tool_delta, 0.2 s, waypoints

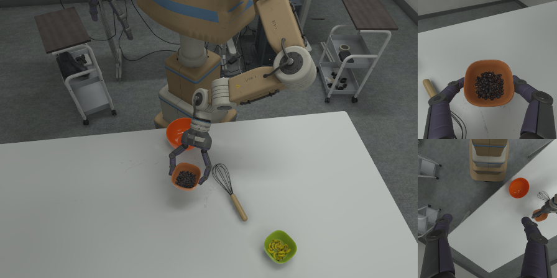R -276 486 763, 0 100 0, 79 0 -61, 126, tips 0 -74 146, 0 74 147. L -64 796 450, -25 68 -68, -96 -6 29, 76, tips 0 49 146, 0 -44 147. Camera 914, 0 80 60, 100 0 0

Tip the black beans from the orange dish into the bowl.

R500500500500500500500 L471515460485491505485t500488500i500519497
